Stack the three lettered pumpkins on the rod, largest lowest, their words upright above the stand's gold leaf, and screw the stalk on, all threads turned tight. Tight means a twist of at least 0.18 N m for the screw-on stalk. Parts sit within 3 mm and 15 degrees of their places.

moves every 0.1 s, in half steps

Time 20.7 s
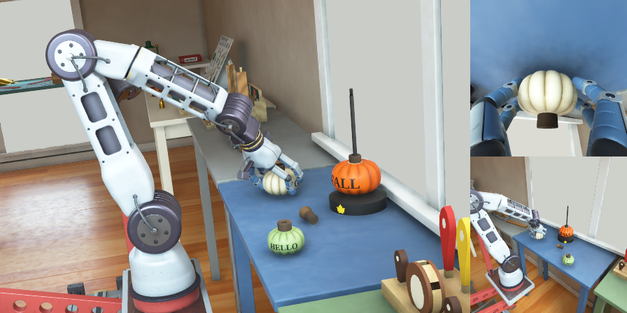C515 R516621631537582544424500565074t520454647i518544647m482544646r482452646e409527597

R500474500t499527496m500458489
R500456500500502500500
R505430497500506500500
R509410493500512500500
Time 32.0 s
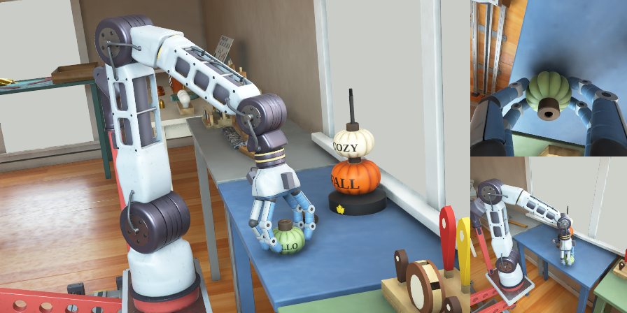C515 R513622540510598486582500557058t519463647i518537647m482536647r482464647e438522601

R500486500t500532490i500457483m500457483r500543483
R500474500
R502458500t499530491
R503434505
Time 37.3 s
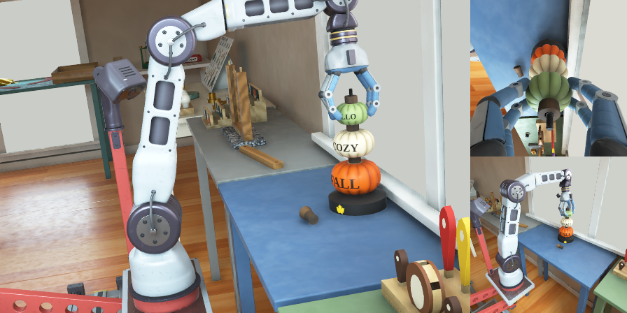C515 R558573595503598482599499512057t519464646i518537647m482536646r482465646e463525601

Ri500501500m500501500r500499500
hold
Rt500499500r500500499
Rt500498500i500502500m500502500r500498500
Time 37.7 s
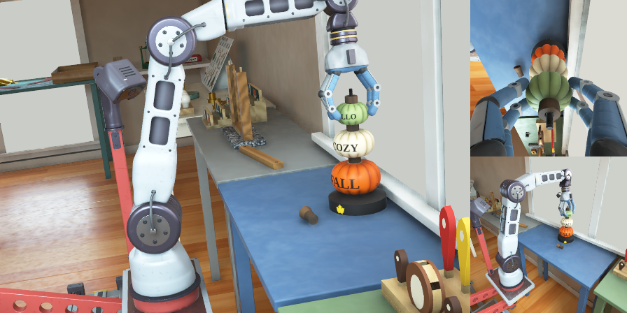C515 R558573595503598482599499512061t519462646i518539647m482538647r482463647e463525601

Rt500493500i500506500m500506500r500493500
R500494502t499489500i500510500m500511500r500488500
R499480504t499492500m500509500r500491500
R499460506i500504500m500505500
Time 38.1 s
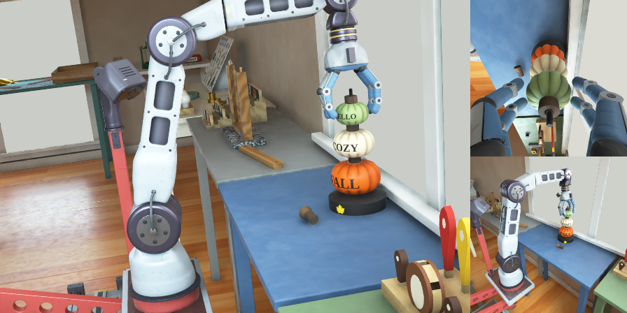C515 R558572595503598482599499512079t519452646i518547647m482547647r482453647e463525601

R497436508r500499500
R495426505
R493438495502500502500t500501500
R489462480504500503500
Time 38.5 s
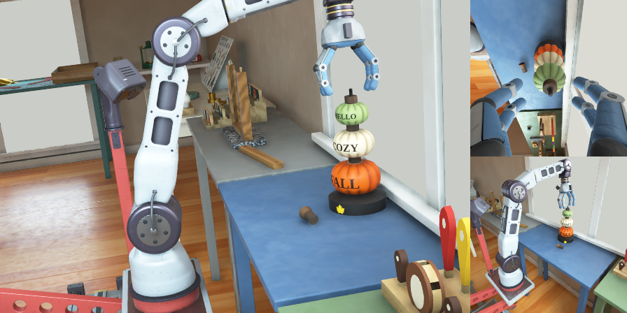C515 R557558596502598483599500512080t518452646i518548647m482548647r482452647e466526601

R480488457506502501500
R469510437508502501500
R457536421510500501500
R448560416512498502500
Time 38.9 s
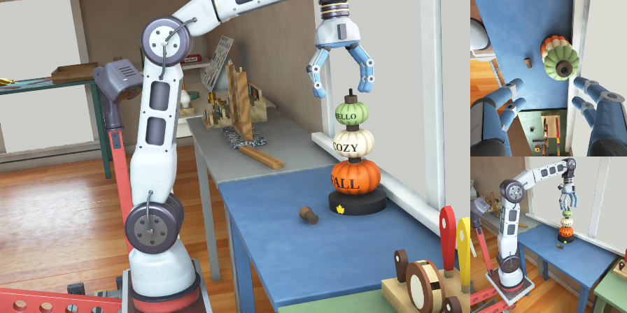C515 R550560584501599488599500511080t518452646i518548647m482548647r482452647e459524598

R440578425512494502500
R442594443512492502500
R444604466512488502500
R450612485512486502500
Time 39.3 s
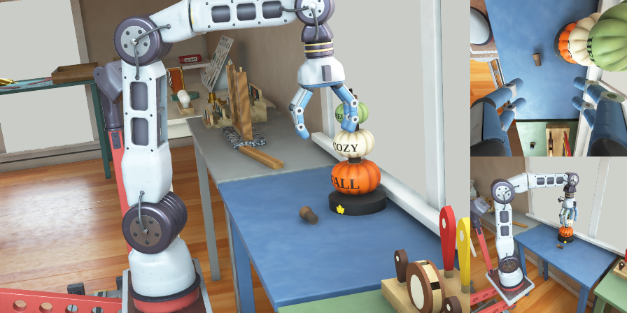C515 R538579572501600498599500517080t518452646i518548647m482548647r482452647e447523598

R455616504510484503500
R463616517510486503500
R471610520508488503500
R479598517506490501500
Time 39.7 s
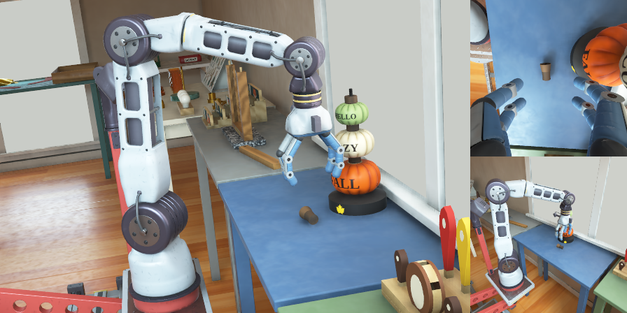C515 R531600574499600504597500526080t518452646i518548647m482548647r482452647e443522599

R488574510
R495548505
R497522504
R500506502
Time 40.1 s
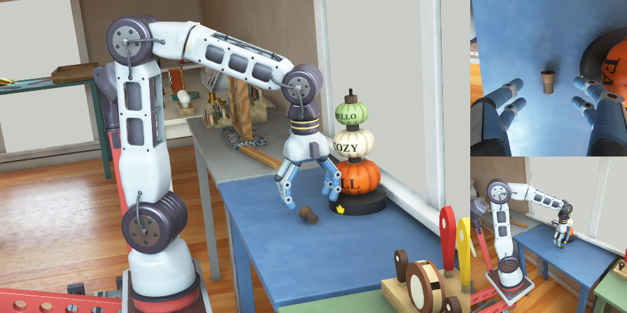C515 R529614576498600506596500530080t518452646i518548647m482548647r482452647e444522598

hold
hold
R500510500t500502500i500498500m500498500r500502500
R500522502t500505500i500495500m500494500r500506500
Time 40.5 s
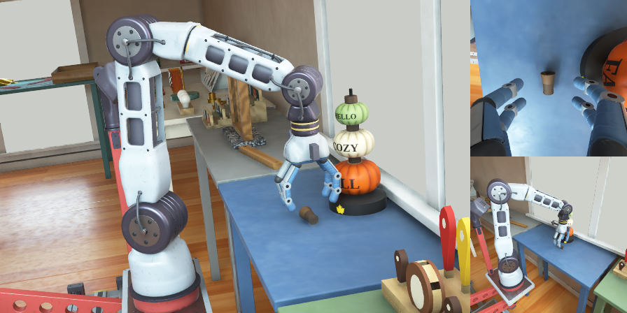C515 R529616576498600506596500529078t518453646i518547647m482547647r482453647e444522598

R500530502t500509500i500491500m500491500r500509500
R498532502t500510500i500489500m500489500r500511500
R498532502t500510500i500489500m500489500r500511500
R500526502i500489499m500489499r500511499
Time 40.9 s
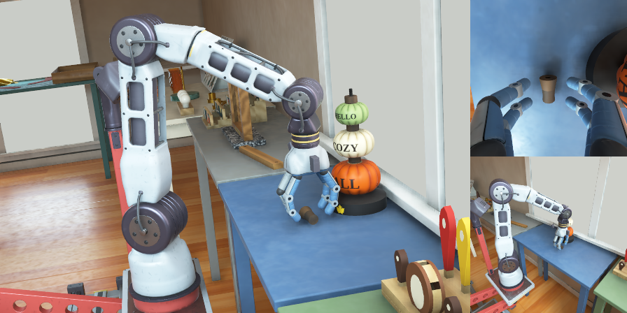C515 R529622577498600506596500529054t518465646i518535647m482535647r482465647e446523598

R500518502t500500501i500499500m500499500r500501500
R500510502t500501500i500499500m500499500r500501500
R500504500
Rt500502500i500499500
hold
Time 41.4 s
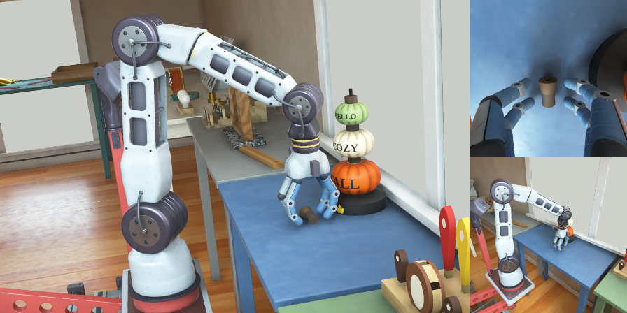C515 R529624577498600506596500530050t518467647i518533647m482533646r482467646e447523597

Rt500501500
Rt500502500i500498500m500499500r500501500
R500500502t500505500i500495500m500495500r500505500
Rt500508500i500492500m500492500r500508500
R500500502t500510500i500489500m500489500r500511500
Rt500511500i500488500m500488500r500512500
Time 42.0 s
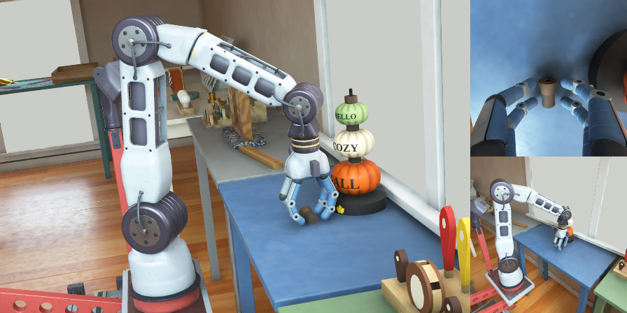C515 R529624577498600506596500530034t518475647i518526647m482526646r482474646e447523597

Rt500511500i500488500m500488500r500512500
Rt500504499i500495499m500495499r500504499
Rt500507496i500487494m500491496r500509496
Rt500512494i500479490m500484492r500515492
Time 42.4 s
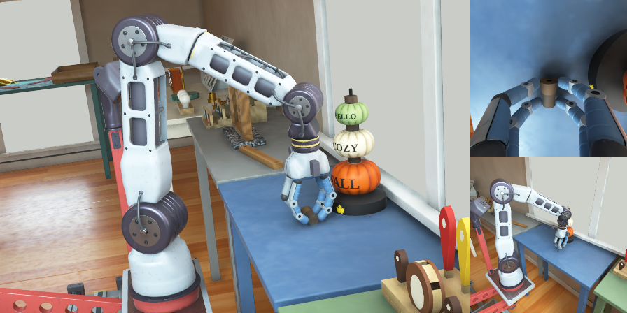C515 R529624577498600506596500530025t518480647i518521647m482518646r482482646e447523597

R500496500
R500488500m500486494r500514494
R500472500i500482493r500514495
R502456500
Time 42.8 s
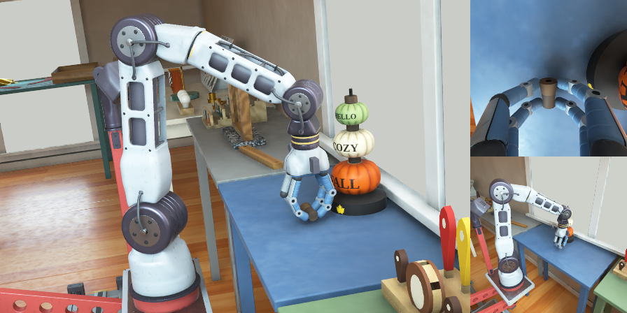C515 R529621577499600506596500530023t518480646i518520646m482517645r482483645e446523598

R502428502496498499500
R505402507486494496500
R508388515471490490500
R511384522456484484500
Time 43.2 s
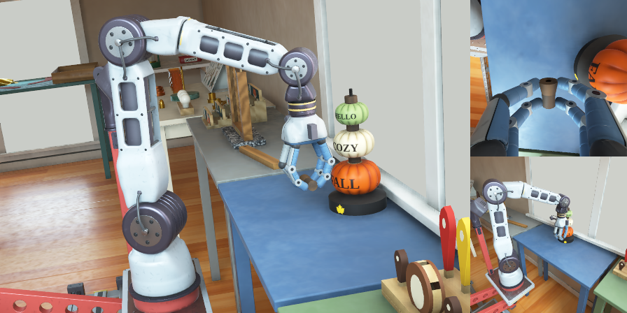C515 R530603578502600495594500533023t518480646i518520646m482517645r482483645e438522600

R514388526445480478500
R516396529441476473500
R520404531442476469500
R522410531442476467500
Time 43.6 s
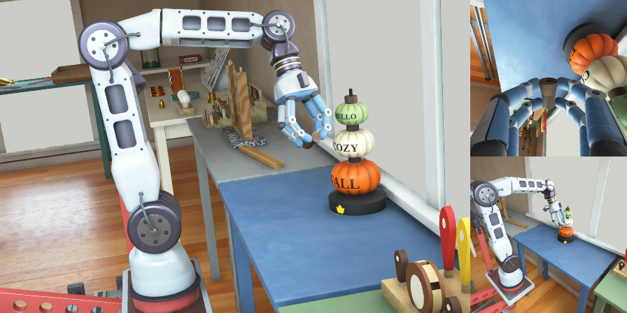C515 R533580583523588458588500548023t518480646i518520646m482517645r482483645e426523598

R528416530442476465500
R532420529443476461500
R538424530445476460500
R544430529447476458500
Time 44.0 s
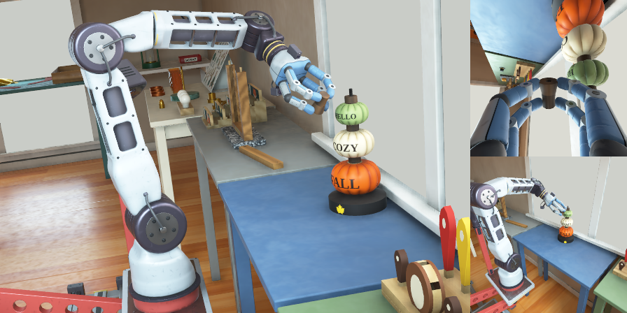C515 R540564588548560436580500560023t518480646i518520646m482517645r482483645e422524592

R553440528450478456500
R557450528454478455500
R553470524461480460500
R542490516470484469500
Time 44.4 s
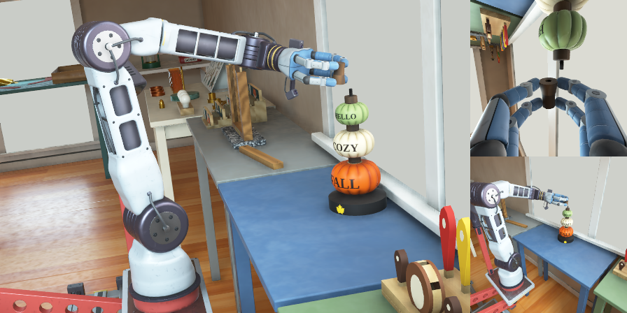C515 R552549595572514432569500573023t518480646i518520646m482517645r482483645e426523592

R527514510481490481500
R513526506490496488500
R506520501497498495500
hold
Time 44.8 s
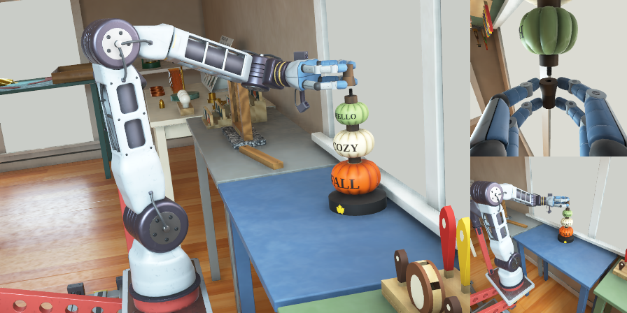C515 R556552597576500435565500576023t518480646i518520646m482517645r482483645e430523595

hold
hold
R500502500
R502506500
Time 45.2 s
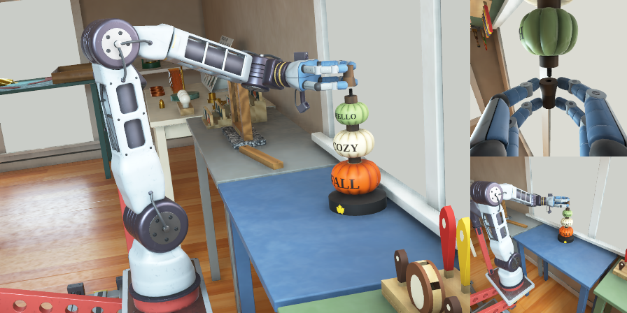C515 R556553596576500435565500576023t518480646i518520646m482517645r482483645e430523595

R504508501t500513495m500487495r500513496
R502510500
R500512500
R500512500
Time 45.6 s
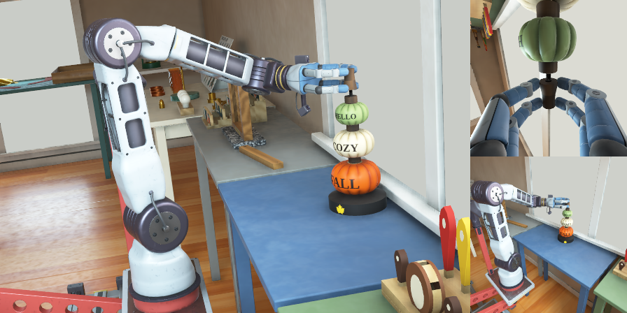C515 R557555596576500435565500576023t518481646i518520646m482517645r482483645e431523595

R500514500
R500500500
hold
hold
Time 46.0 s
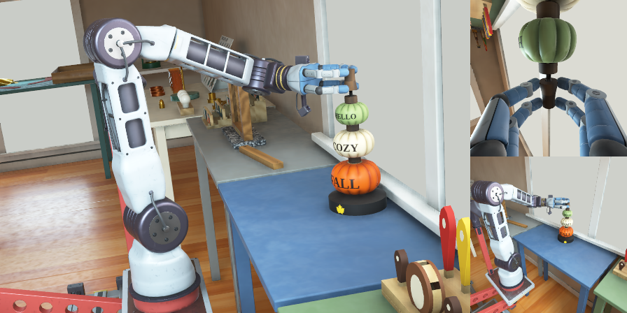C515 R557555596576500435565500576023t518481646i518520646m482517645r482483645e431523595

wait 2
Ri500481492
R500498502
R500494502
R500490502
R498486502502500498500
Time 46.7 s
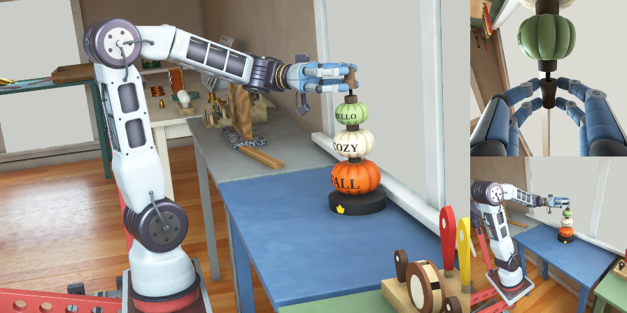C515 R557554597576500435565500576023t518481646i518520646m482517645r482483645e431523595

R498486500
R500490500
hold
hold
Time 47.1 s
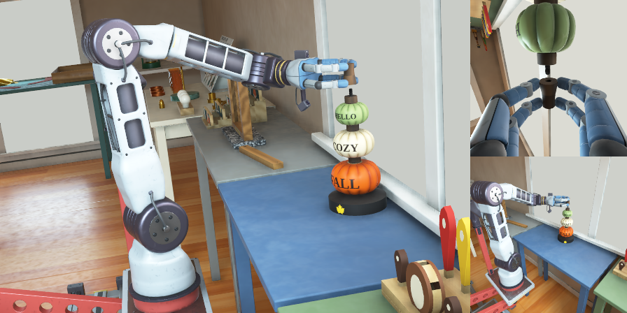C515 R557552597576500435565499576023t518481646i518520646m482517645r482483645e430523595

hold
R500502500
R500508498498500500500
R500512498496500499500
R500512498
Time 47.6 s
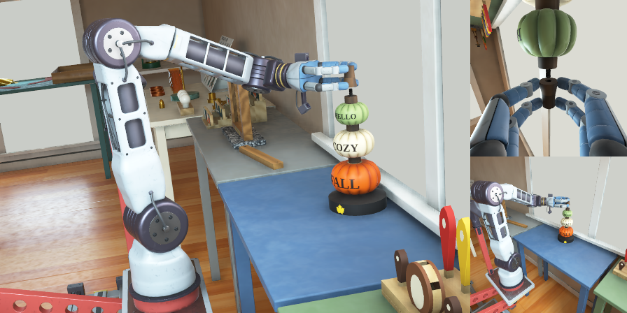C515 R557553596576499435565500576023t518481646i518520646m482517645r482483645e431523595

R500512500
R500512500
R500512500
R500514500
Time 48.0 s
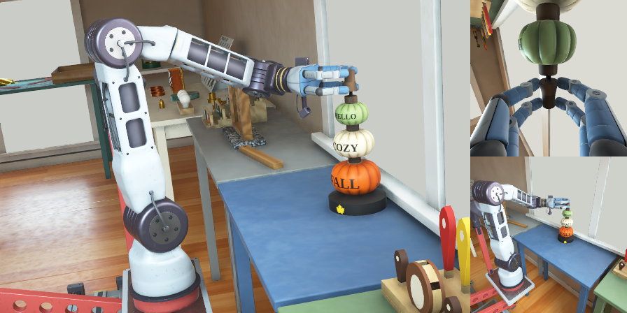C515 R557555596576499435565500576023t518481646i518520646m482517645r482483645e431523596

R500512500
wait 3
Rt500511496i500484494m500489496r500511496
R498498502t500505499i500493498m500495499r500505499
Rt500499500i500500501m500501500r500500501
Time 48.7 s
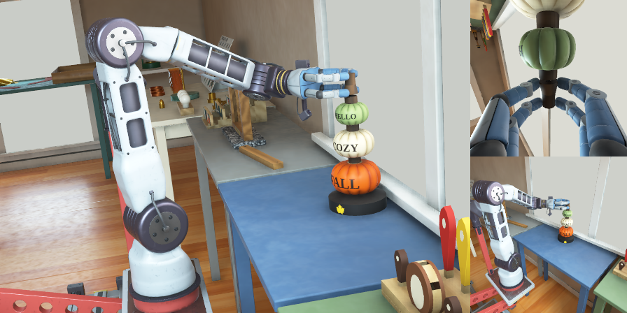C515 R557557596576499435565500576024t518480646i518520646m482518646r482482646e432523596

Ri500501500r500499500
hold
Rt500500499i500501499m500501499r500499499
Rt500498500i500502500m500502500r500498500
R500502500501498504500t500493500i500506500m500507500r500493500
R500500498507488509500t500492500i500507500m500509501r500492500
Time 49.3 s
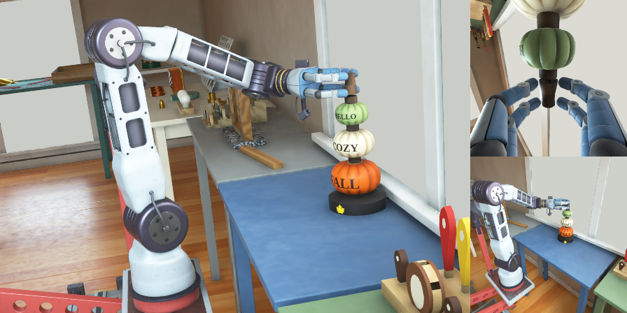C515 R557557597577501436564501577034t518474646i518525646m482523645r482477646e431523596

R503498494514474518500t500494500m500508501r500493500
R501496490520460529500r500496501
R501496492519452533500i500501501
R501494496516456531500
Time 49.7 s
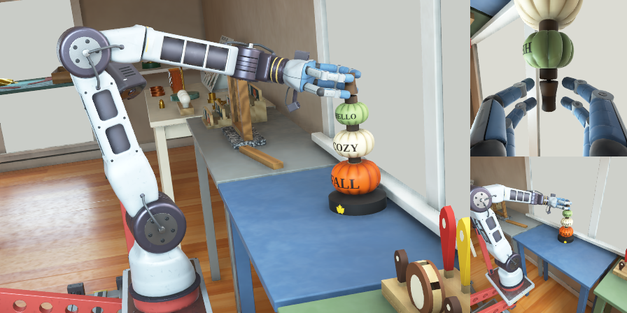C515 R558557595588521457544501590042t518471646i518529646m482528646r482471647e415525591

R503494496512462528500m500501500r500499500
R505494497509468522500
R504494499506474517500
R504498499504478515500
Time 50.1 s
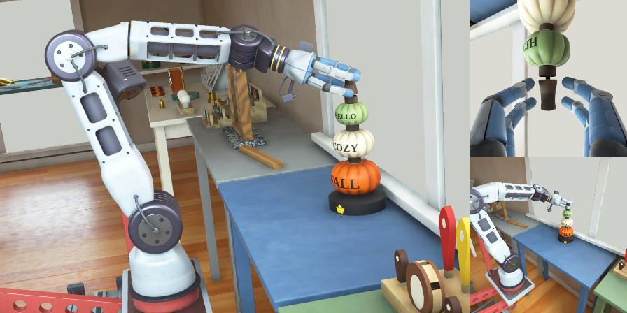C515 R558557595590539482520500598043t518470646i518529647m482529646r482470647e408527596

R504498499504480515500
R505498497502480516500
R504500499501480518500
R504500499501474522500
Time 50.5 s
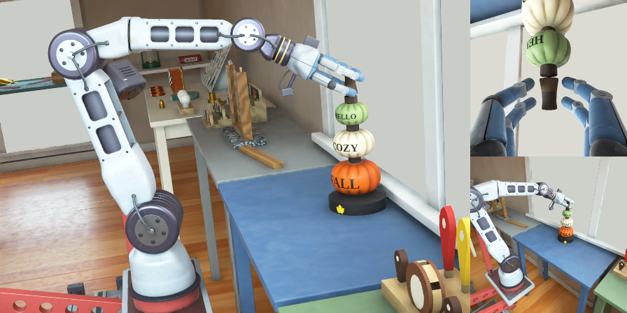C515 R559557595586550495505500600043t518470646i518529647m482529646r482470647e410526600

R506498501500468526500
R508498501498460530500
R510498503492446541500
R513498506487434549500
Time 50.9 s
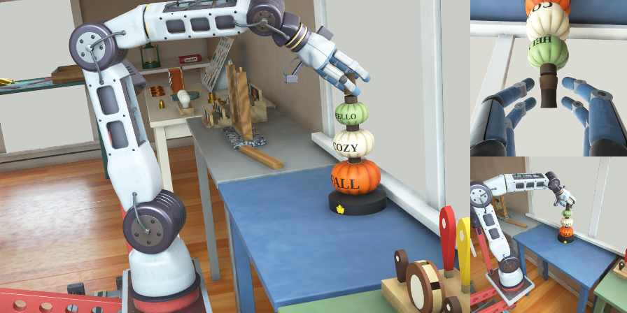C515 R560557596568571519473501596043t518470646i518529647m482529646r482470647e422524603

R513500508480430552500
R511502508473428549500
R508504511465426547500
R506506513457426544500
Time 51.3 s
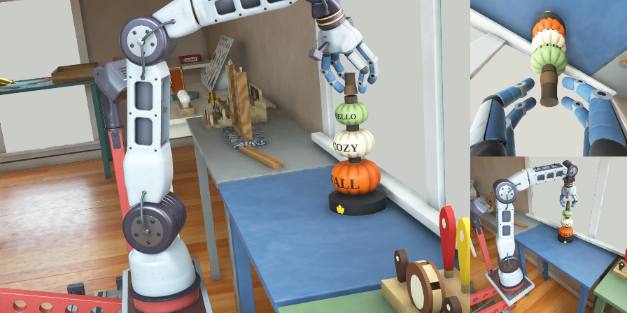C515 R561558598526593526428501570043t518470646i518529647m482529646r482470647e451523597

R502506512454428538500
R500506512456434528500
R499506510465450519500
R499504506474466510500
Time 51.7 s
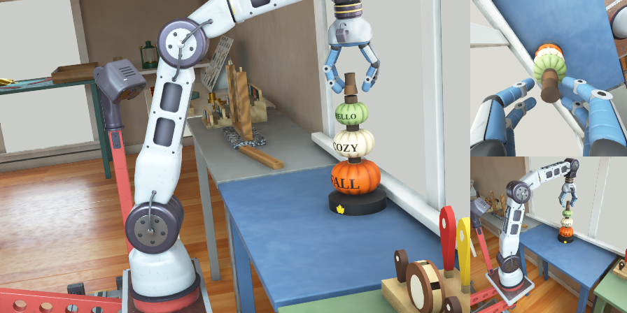C515 R560559599501600504406500534043t518470646i518529647m482529646r482470647e469527599

R500502502487484504500
hold
hold
R496502499500504500500i500499499r500501500
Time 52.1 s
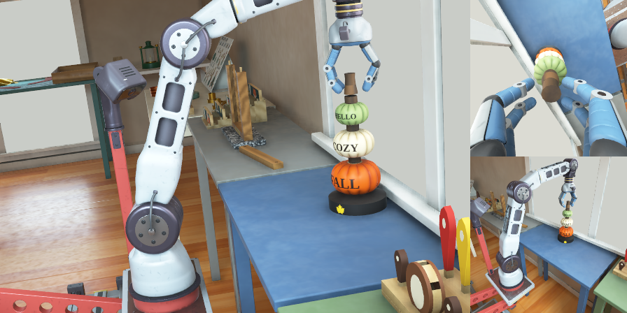C515 R560559600500600500405500530043t518470646i518529647m482529646r482470647e471527599

R494504501500506500500t500503500i500495499m500496500r500504500
R494502501500506500500t500507500i500492500m500493500r500508500
R498502500500508500500t500510500i500489500m500490500r500510500
R502500498500516500500t500511500i500489500m500489500r500511500
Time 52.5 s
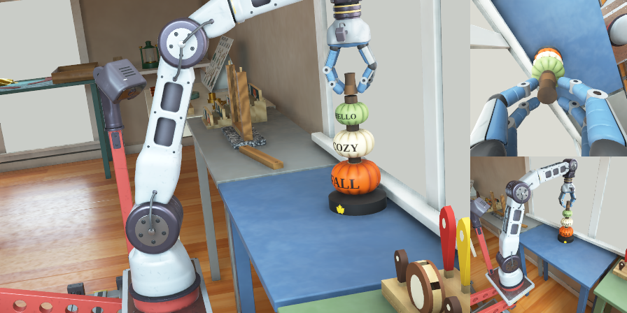C515 R559560600500600500407500536026t518478646i518520647m482522646r482478647e469527600

R504500499500528500500t500501500i500497499m500497499r500503499
R507500497500550500500t500507497i500488495m500489496r500512495
R509500493500572500500t500515493i500477489m500479490r500522490
R512500490500594502500t500522490i500471485m500473486r500527486
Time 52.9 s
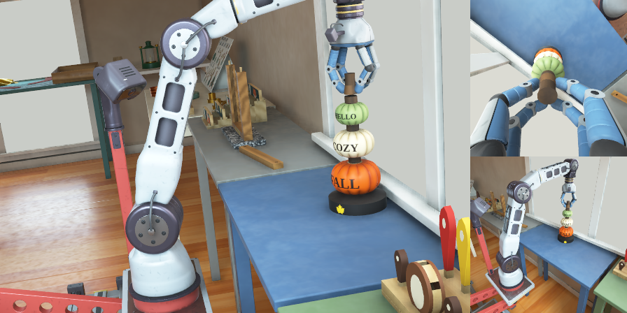C515 R560560599500600500423500564021t518480646i518517645m482510643r482491642e471527599

R510500485500610502500t500520491i500472486m500481490r500519490
R509500483498618500500t500522491i500470485m500484492r500516492
R505500482498620500500
R501500482500618500500
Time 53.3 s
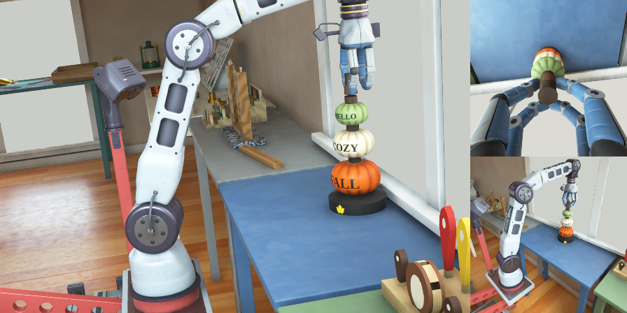C515 R562560595500600500505500600019t518482645i518517645m482506641r482495641e473528599

R497500481500618500500m500484492
R492500483500620502500
R488500484500620502500
R486500488500618500500
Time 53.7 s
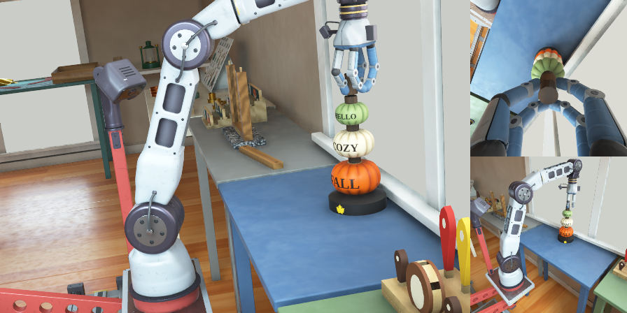C515 R560560592500600500579500561019t518482645i518518645m482506641r482495641e472528597

R483500491498618500500
R480500495498618502500
R480500497500620502500
R480500501500620500500
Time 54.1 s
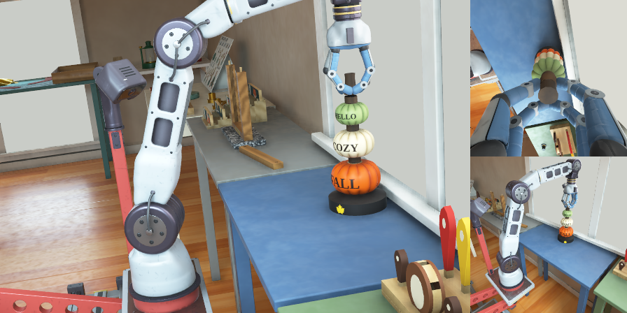C515 R557560591500600500598500480019t518482645i518518645m482506641r482495641e468526597

R481500505500618500500
R482500510500618502500
R484500514500618502500
R488500516500618502500
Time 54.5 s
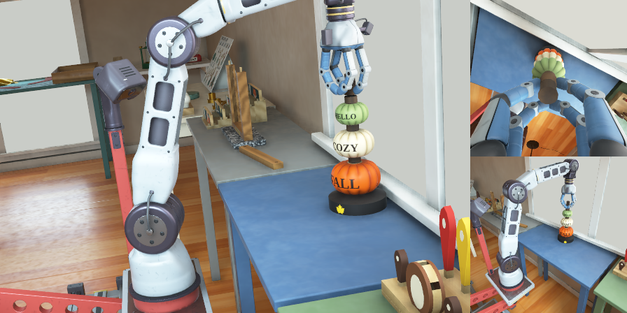C515 R554560593500600500550500413019t518482645i518518645m482506641r482495641e464525598

R491500519500620500500
R495500520500620502500
R499500520500618502500
R503500519500618502500
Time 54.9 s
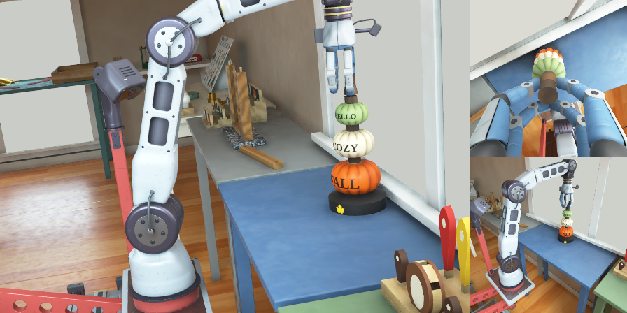C515 R553560596500600500477500403019t518482646i518518645m482506641r482495641e463525599

R508502517498618500500
R510502516498620500500
R512500512500616500500
R511500508502594500500
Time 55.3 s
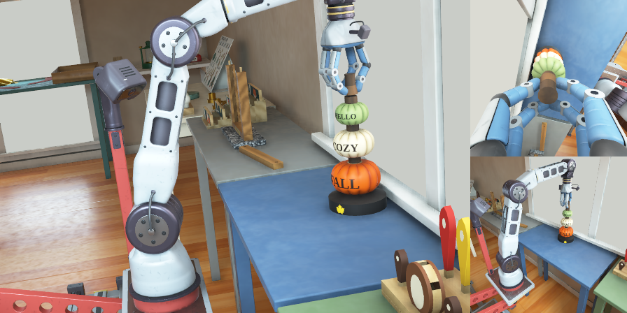C515 R556560599500600500412500453019t518482646i518517645m482506641r482495641e465526600

R509500505500568500500
R506500503500538500500
hold
hold
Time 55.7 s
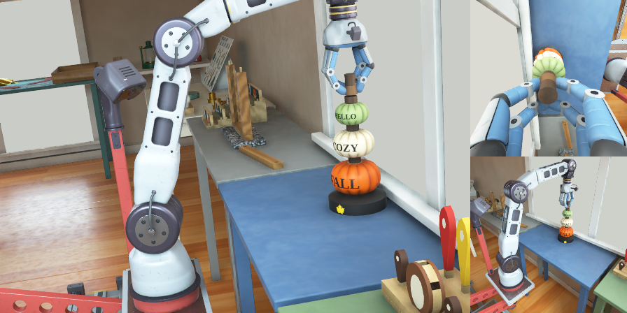C515 R557560600501600500401501484019t518482646i518517645m482506641r482495641e467526600

hold
R498500502500496500500t500511496i500484494m500491496r500509496
R498500502500492500500t500499500i500499500m500499500r500501500
R498500502500482500500i500501500m500501500r500499500
R496502499500472500500
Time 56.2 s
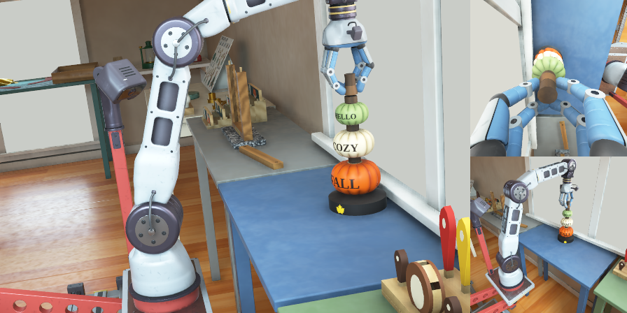C515 R557560600501600500403501477023t518480646i518519646m482507642r482494642e466526600

R492502497500452500500t500500499i500500499m500500499r500500499
R491500495500432500500t500499500i500501500m500501500r500499500
R489500492500408500500t500495500i500504500m500505501r500495501
R488500488500390500500t500494500i500506500m500512503r500488503
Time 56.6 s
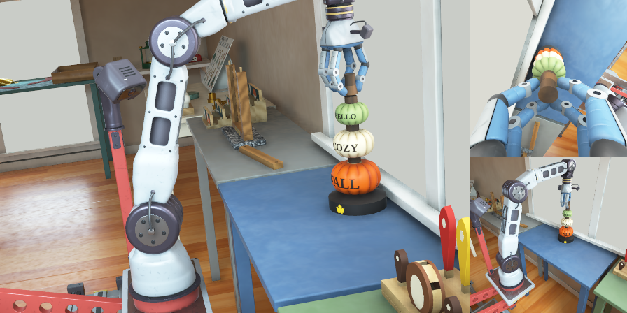C515 R555560599500600500418500443026t518479646i518521646m482508642r482493642e464525599

R490500484500380500500i500506501m500513504r500486504
R492500483502378500500t500499500i500502500m500511503r500488503
R497500481502378500500t500502501i500500501m500507502r500492502
R501500482500378500500t500502501i500499500m500504501
